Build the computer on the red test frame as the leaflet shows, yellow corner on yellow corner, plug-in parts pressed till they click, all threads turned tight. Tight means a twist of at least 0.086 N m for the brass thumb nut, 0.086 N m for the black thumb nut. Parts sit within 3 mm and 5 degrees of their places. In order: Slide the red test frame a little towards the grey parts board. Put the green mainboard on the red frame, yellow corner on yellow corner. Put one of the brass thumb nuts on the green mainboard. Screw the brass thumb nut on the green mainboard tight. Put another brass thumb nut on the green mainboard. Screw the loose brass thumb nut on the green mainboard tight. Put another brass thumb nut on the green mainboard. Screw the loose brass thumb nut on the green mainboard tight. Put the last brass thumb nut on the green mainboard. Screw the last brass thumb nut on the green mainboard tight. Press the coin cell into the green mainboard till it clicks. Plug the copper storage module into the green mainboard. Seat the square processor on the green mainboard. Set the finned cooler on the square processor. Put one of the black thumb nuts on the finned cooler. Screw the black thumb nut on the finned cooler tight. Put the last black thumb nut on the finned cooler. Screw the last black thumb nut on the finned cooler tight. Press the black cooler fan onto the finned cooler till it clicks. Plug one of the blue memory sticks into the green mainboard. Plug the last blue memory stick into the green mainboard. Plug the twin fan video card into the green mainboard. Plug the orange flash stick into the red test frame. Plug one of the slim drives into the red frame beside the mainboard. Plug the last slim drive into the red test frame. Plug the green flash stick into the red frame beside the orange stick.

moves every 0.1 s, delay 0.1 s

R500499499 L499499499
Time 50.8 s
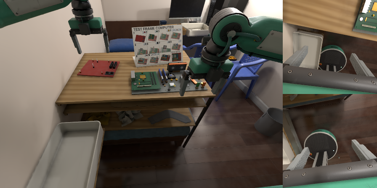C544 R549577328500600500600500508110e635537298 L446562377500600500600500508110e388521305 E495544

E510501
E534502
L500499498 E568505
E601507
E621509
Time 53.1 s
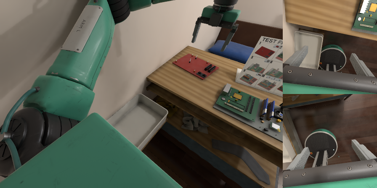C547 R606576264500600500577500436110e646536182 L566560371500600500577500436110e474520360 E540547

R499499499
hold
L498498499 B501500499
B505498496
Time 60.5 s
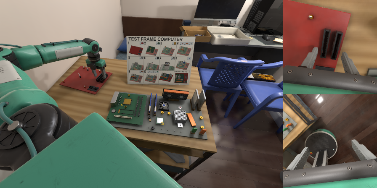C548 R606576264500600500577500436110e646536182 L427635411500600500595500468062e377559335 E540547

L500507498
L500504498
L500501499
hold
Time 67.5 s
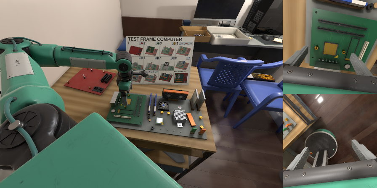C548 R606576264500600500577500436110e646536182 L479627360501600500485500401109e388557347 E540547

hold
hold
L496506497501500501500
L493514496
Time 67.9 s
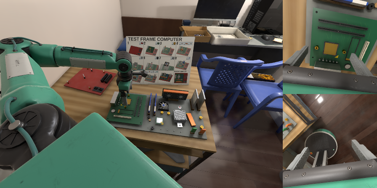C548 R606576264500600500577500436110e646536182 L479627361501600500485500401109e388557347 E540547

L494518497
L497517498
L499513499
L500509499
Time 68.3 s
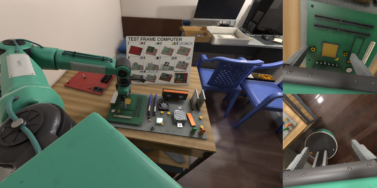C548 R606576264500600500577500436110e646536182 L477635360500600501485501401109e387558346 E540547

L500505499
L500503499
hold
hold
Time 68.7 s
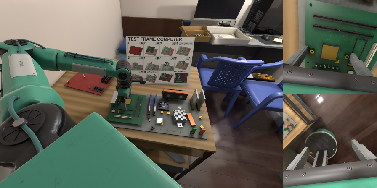C548 R606576264500600500577500436110e646536182 L477637360500600501485501401109e388559347 E540547

hold
L500499499500500500460
L500499499500500500460
L499499499500500500460
L499499499500500500490
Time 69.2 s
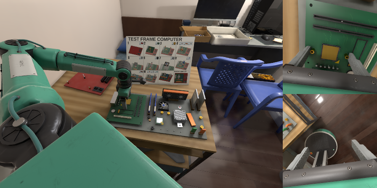C548 R606576264500600500577500436110e646536182 L477637360500600501486501401098e388559347 E540547

L500499499500500500490
L500499499500500500490
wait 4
L499491499
L496483501
L486479508
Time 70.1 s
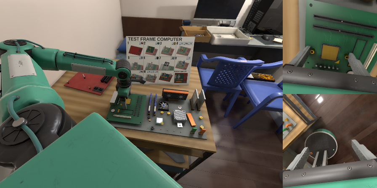C548 R606576264500600500577500436110e646536182 L477635360500600501485501401098e387558346 E540547

L474479517500501500500
L461481526500502500500
L452485532500503501500
L447488535500503501500
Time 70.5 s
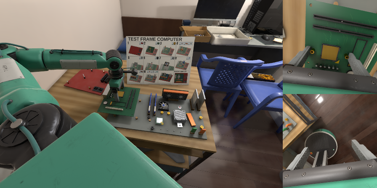C548 R606576264500600500577500436110e646536182 L465628369501600501483501401098e379559338 E540547

L447490536500503501500e481505474
L447492536500503501500e485507479
L447493536501503500500
L447494536501503500500
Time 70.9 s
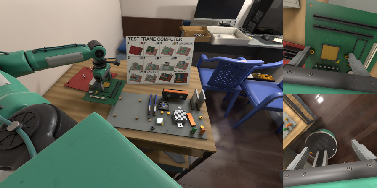C548 R606576264500600500577500436110e646536182 L443624384500600500478500402098e370561327 E540547

L446494536500503501500
L447495536500503501500
L447496537501503501500e501501501
L448496536501503501500e503503504
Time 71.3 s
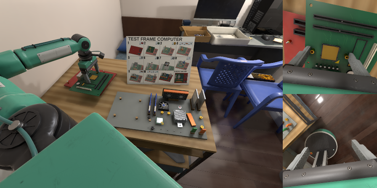C548 R606576264500600500577500436110e646536182 L420623399501600500474500404098e367561322 E540547

L450497534500503501500
L457498529
L467500523501501501500
L481504513501501501500
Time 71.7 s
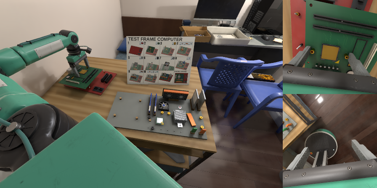C548 R606576264500600500577500436110e646536181 L401623413501600500470500405098e369561324 E540547

L492507505
L499505501
L500501500500500501500
hold
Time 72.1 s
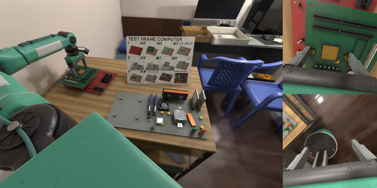C548 R606576264500600500577500436110e646536181 L397626416501600501469501405098e370561326 E540547

L500497498500500501500
L500497498
L501497499
L502498504
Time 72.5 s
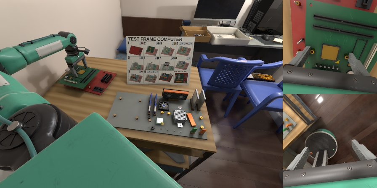C548 R606576264500600500577500436110e646536182 L397626416500600501469501405098e370561326 E540547

L504499508
L506500513
L508500517500501501500
L508500517
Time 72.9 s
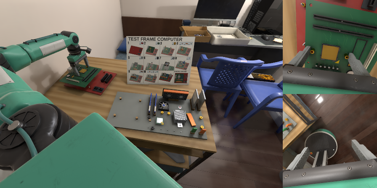C548 R606576264500600500577500436110e646536182 L399627421500600500469500405098e374560332 E540547

L506499514
L504498509
L502498505
hold
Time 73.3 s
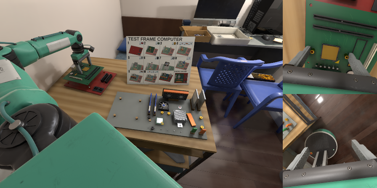C548 R606576264500600500577500436110e646536181 L401628426500600500468500405098e377559336 E540547

hold
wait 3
L501496498
hold
hold
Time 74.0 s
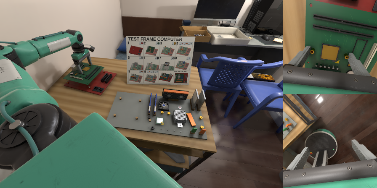C548 R606576264500600500577500436110e646536181 L401628426500600500468500405098e378559336 E540547

hold
L499498498
L499500499
L499502499
L500503499
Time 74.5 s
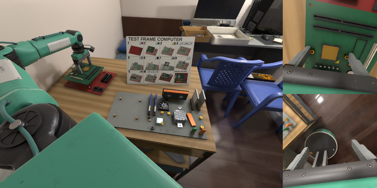C548 R606576264500600500577500436110e646536181 L401628426500600500468500405098e378559336 E540547

L500503498
L500502498
L500502498
L500503499
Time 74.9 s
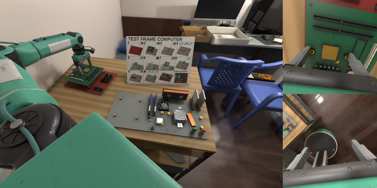C548 R606576264500600500577500436110e646536181 L401631426500600501468500405098e378559337 E540547

L500503499
L500503498
L500503498
L500503498
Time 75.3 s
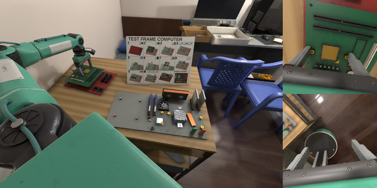C548 R606576264500600500577500436110e646536181 L401633426500600500468500405098e378559337 E540547

L500503499
L500503499
L500503499
L500502498
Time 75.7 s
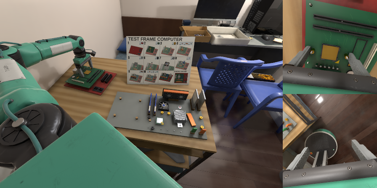C548 R606576264500600500577500436110e646536181 L401636426500600500468500405098e379559338 E540547

L500501498
hold
hold
L500497499
hold
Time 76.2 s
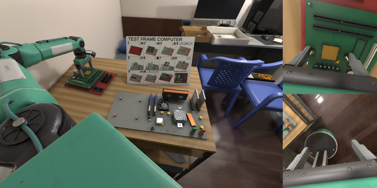C548 R606576264500600500577500436110e646536182 L401637427500600501468501405098e379559338 E540547

hold
hold
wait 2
L500499498500500500510
L500498498500500500508
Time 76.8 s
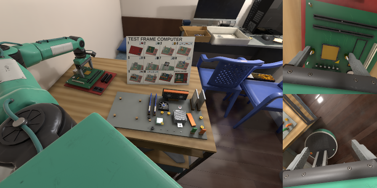C548 R606576264500600500577500436110e646536181 L401637426500600501468500405098e379559338 E540547

hold
hold
hold
hold
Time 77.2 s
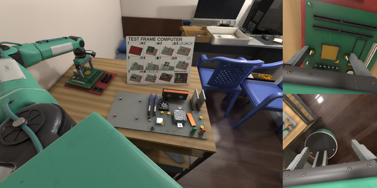C548 R606576264500600500577500436110e646536182 L401637426500600500468500405106e379559338 E540547

L500493499
L500487499
L500484499
L500485498
hold
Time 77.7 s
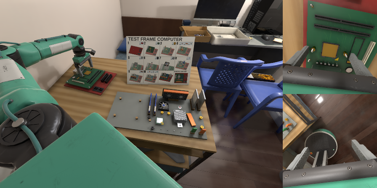C548 R606576264500600500577500436110e646536182 L401633427500600500468500405106e378559337 E540547

L500496498
hold
hold
L506494495500498500460
L514490490500495500460
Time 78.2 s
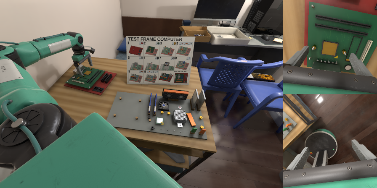C548 R606576264500600500577500436110e646536182 L401631426500600500469500405104e378559336 E540547

L526488482501491500460
L537490474500487499460
L548492468500483499469
L553493465500481500500
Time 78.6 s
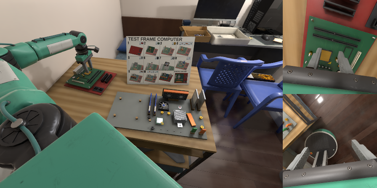C548 R606576264500600500577500436110e646536182 L411627420500600501480501402032e375559334 E540547

L555494463500480500500
L555495463499480499500
L555497463499480499500
L556497463499481499500
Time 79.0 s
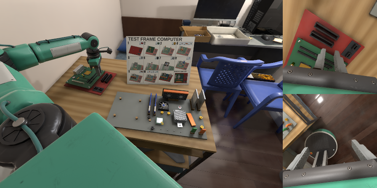C548 R606576264500600500577500436110e646536182 L436625404500600501512501401022e375559334 E540547

L556497463500481499500
L555497463500480499500
L555498463500480499500
Re500500500 L555499462499480499500e525496525
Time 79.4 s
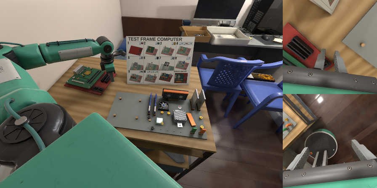C548 R606576264500600500577500436110e646536182 L456624391500600501536501407022e379558338 E540547

L555499463499480500500
L556498464500480500500
L555500462499481499500
L555500462500480499500
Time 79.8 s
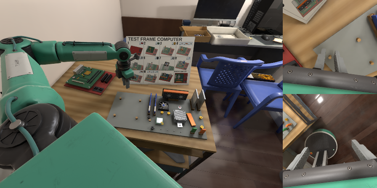C548 R606576264500600500577500436110e646536182 L479624376500600501561501421022e390557348 E540547

L554501463500480499500e548496529
L554501464500480499500e554495528
L554502464500481499500e557497526
L553503464500481499500e560500522
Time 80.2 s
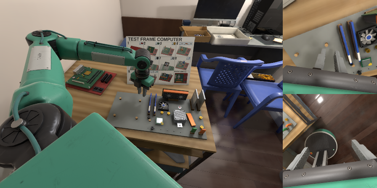C548 R606576264500600500577500436110e646536182 L501625361500600501581501441022e409555360 E540547

L549505467499482499500e557500518
L542506471499484500500
L529507480500489499500
L516510488500494499500
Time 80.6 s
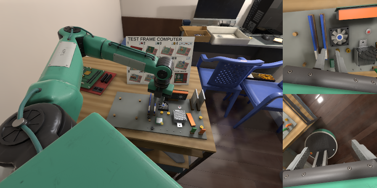C548 R606576264500600500577500436110e646536182 L522627347500600500593500464022e432555368 E540547

L506506495500497499500
hold
hold
hold
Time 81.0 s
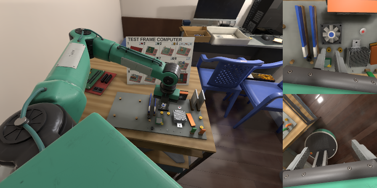C548 R606577264500600500577500436110e646536182 L526630344501600501595500469022e438557369 E540547

hold
hold
L499500501
hold
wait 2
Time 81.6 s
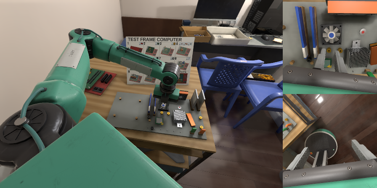C548 R606577264500600500577500436110e646536182 L526631345501600501595500469022e438557369 E540547

L497507494
L495514490499500501500
L496517492
L499516497
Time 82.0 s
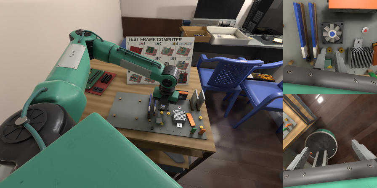C548 R606577264500600500577500436110e646536182 L525634343500600500595500469022e438559369 E540547

L500513499
L499510499
L499506499
L499503500
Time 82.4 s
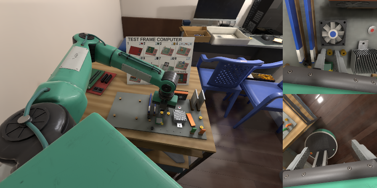C548 R606577264500600500577500436110e646536182 L525639342500600500595500469022e439562369 E540547

hold
hold
hold
L499499499500500500478
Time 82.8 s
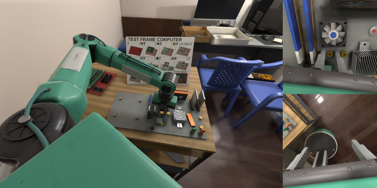C548 R606577264500600500577500436110e646536182 L525640342500600500595500469022e439562369 E540547

hold
hold
hold
hold
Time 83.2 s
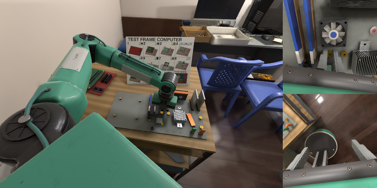C548 R606577264500600500577500436110e646536182 L525640342500600500595500469013e439562369 E540547

hold
L500489499
L499479500
L493472503501498500500e490485500
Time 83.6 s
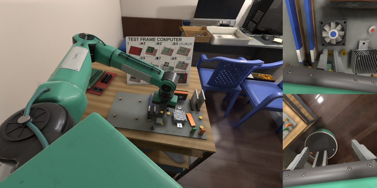C548 R606577264500600500577500436110e646536181 L525638342500600500595500469013e439562369 E540547

L485473506500493500500e481485497
L470476514500486500500e462489493
L456481523500479500500e447494487
L446487529500475500500e438498481
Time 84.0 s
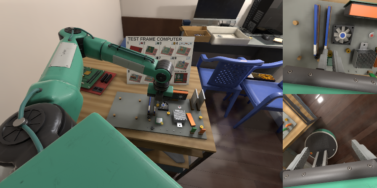C548 R606576264500600500577500436110e645536182 L516627347500600500599500483013e430556368 E540547

L444491533500473500500e440500476
L444495535500472500500
L446497536500471500500
L447497538500471501500
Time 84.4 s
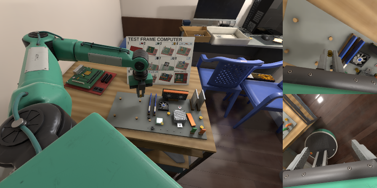C548 R606576264500600500577500436110e646536182 L491624363501600500596499528013e398557354 E540547

L447498540500471501500
L449499541501472500500
L451500542501472500500
L452501544501471501500
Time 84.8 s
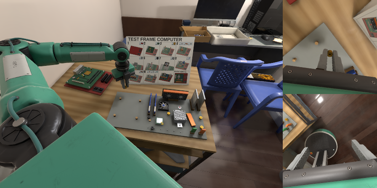C548 R606576264500600500577500436110e646536182 L472624378501600500580499560013e387558345 E540547

L454501546501471501500
L455502547501472501500
L457502548501472500500
L459503550501472500500
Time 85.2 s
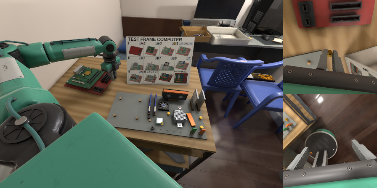C548 R606576264500600500577500436110e646536182 L453625397500600500548500588013e380558339 E540547

L460504551501472500500
L462504552501472501500
L465504551501473501500
Re500500500 L472504544501477501500e520497518
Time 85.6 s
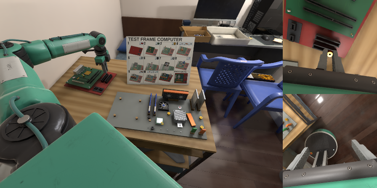C548 R606576264500600500577500436110e646536182 L436627419501600500509500600013e383559342 E540547

L479504535501483500500
L489505522502490500500
L495510509501495501500
L499507502
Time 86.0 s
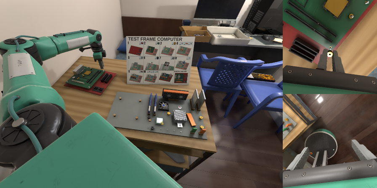C548 R606576264500600500577500436110e646535181 L428630432501600500487500599013e389558347 E540547

hold
hold
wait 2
L502498498
hold
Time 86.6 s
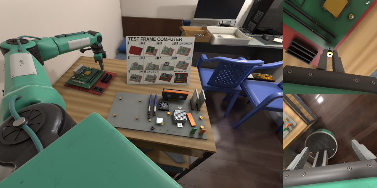C548 R606576264500600500577500436110e646535181 L428631432500600501487499599013e390558348 E540547

L501498498
hold
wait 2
L500500499500500499500
L500502498
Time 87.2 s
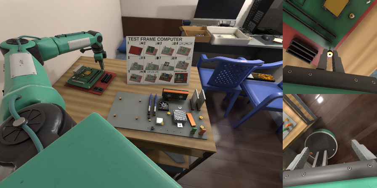C548 R606576264500600500577500436110e646535181 L428631432501600501487500599013e390558348 E540547

L500504498
L500504499
L500504499
L500504499
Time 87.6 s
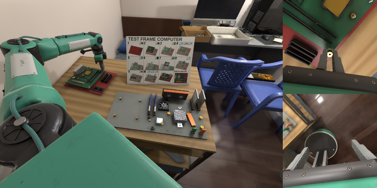C548 R606576264500600500577500436110e646535181 L428633432501600500487500599013e390558348 E540547

L500504498
L500503499
L501502499
L500498499
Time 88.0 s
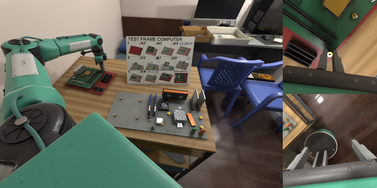C548 R606576264500600500577500436110e646535181 L428635432501600500487500599013e390559348 E540547

hold
hold
hold
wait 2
L500498499500523500506
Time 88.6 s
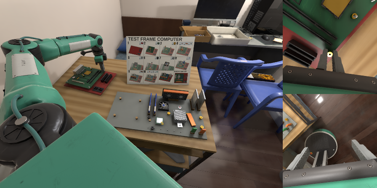C548 R606576264500600500577500436110e646535181 L428635432501600500487500599013e390559348 E540547

L500499499500546500500
L501499499500555500500
L501499499500554500500
L501499498500553500500
